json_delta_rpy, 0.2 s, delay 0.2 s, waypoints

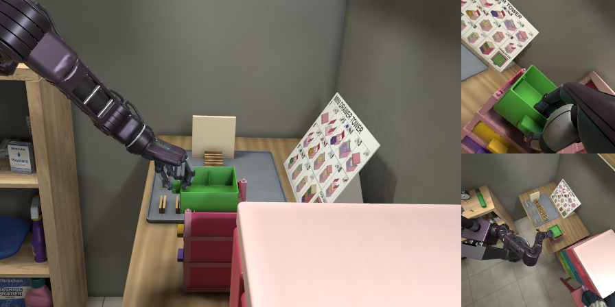R 199 -540 1011, 11 -15 -98, 59 -79 19, 17, tips 12 24 104, 20 53 105, 5 53 105, -8 35 47, -18 35 43. Base. Camera -547 -1140 1525, 77 48 -42, 55 -83 5

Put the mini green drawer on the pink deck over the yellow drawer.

{"arm": {"position": {"x": 2.3, "y": -3.5, "z": -29.5}, "rotation": {"roll": 0.1, "pitch": -0.3, "yaw": -0.1}, "grip": 0.03, "thumb": {"thumb_x": 1.0, "thumb_y": 11.2, "thumb_z": -2.1}, "index": {"index_x": -1.0, "index_y": -7.8, "index_z": -2.0}, "middle": {"middle_x": 0.7, "middle_y": -6.9, "middle_z": -3.0}, "ring": {"ring_x": 0.0, "ring_y": 0.9, "ring_z": 0.0}, "little": {"little_x": 0.3, "little_y": 0.0, "little_z": 0.0}}}
